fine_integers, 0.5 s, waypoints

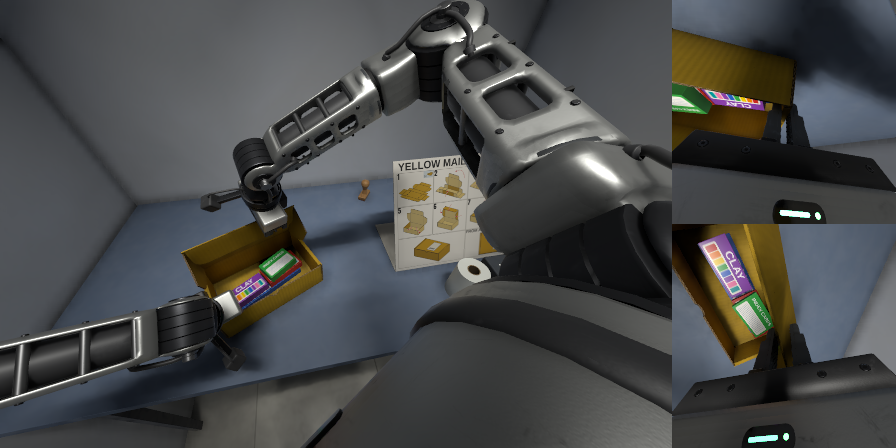R 489 -150 176, 36 -1 -93, 93 -4 36, 18. L 422 24 69, 52 -3 -86, 5 100 0, 9. Base. Head -39 45. Camera 102 -51 544, 56 -44 -70, -62 -78 0
48884,-14997,17550,20592,19774,3765,1779,42168,2364,6926,655,25959,-173,854,0,0,0,-6724,7792

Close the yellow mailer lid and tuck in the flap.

48479,-15185,17150,22191,21276,899,6168,42067,2465,5979,657,26159,-197,0,5,-5,-1,-6731,7792
